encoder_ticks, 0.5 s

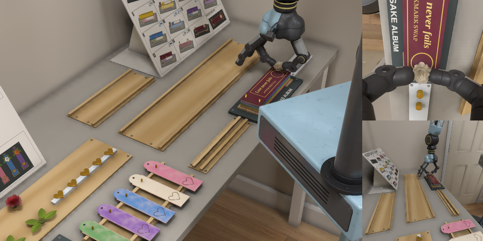R joints -3 32 -13 130 19 20 -59, 541 -67 57, 0 0 -100, 84 54 0, 19, tips 0 -24 158, 30 105 171, 0 18 160, -30 105 171. Torso joints 516. Camera -551 718 853, 73 -33 -60, -41 -91 -1
2011,2411,1903,3525,2268,2276,1380,19,0,-24,158,30,105,171,0,18,160,-30,105,171,516

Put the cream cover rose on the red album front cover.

2011,2413,1908,3529,2271,2272,1381,4,0,-22,157,30,105,170,0,15,158,-30,105,171,516
